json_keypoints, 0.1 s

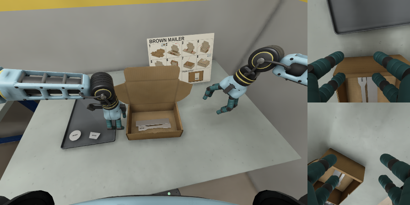R 442 -263 1028, 2 26 -96, -82 -55 -17, 62, tips 19 -39 131, 19 39 131, -19 39 131, -19 -40 131. L 392 155 956, 1 0 -100, 100 0 1, 41, tips 19 29 131, 19 -29 131, -19 -29 131, -19 29 131. Base. Head 0 52. Camera 129 -1 1434, 61 0 -79, 0 -100 0
{"right": {"points": [439.3, -294.1, 1144.0, 475.6, -240.2, 1035.2, 408.9, -285.0, 1021.3], "thumb": [18.5, -39.2, 131.1], "index": [18.6, 38.6, 131.2], "middle": [-18.6, 39.5, 131.3], "ring": [-18.6, -39.6, 131.0]}, "left": {"points": [390.4, 154.8, 1076.3, 422.4, 155.1, 956.6, 361.0, 154.8, 956.0], "thumb": [18.9, 28.6, 130.8], "index": [18.6, -29.0, 130.9], "middle": [-18.6, -28.8, 130.7], "ring": [-18.6, 29.1, 131.0]}, "base": [0.0, 0.0, 0.000], "head": [-0.001, 0.909]}

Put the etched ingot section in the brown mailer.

{"right": {"points": [439.1, -294.1, 1144.0, 475.7, -240.4, 1035.2, 408.9, -285.2, 1021.3], "thumb": [18.5, -39.4, 131.3], "index": [18.6, 38.0, 131.3], "middle": [-18.6, 39.5, 131.2], "ring": [-18.6, -39.9, 131.0]}, "left": {"points": [355.5, 233.0, 1076.1, 386.5, 232.7, 956.1, 325.2, 234.6, 956.0], "thumb": [18.9, 27.8, 130.8], "index": [18.6, -29.4, 130.5], "middle": [-18.6, -29.4, 130.5], "ring": [-18.6, 29.2, 130.9]}, "base": [-0.2, -0.2, 0.000]}
